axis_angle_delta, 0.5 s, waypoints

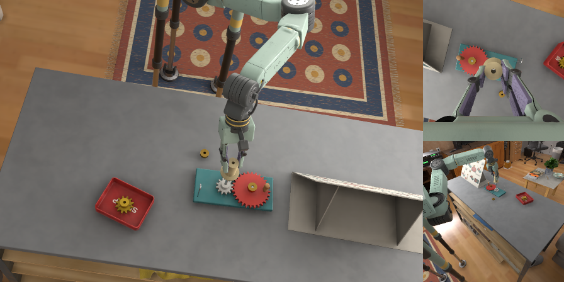R 779 241 179, 30 14 -94, 40 -92 -1, 30. Base. Camera 1463 173 1461, -50 0 -87, -23 96 13

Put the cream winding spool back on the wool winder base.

position: 0.0 0.1 -4.3; gripper: 2.0
base: 0.0 0.0 0.0
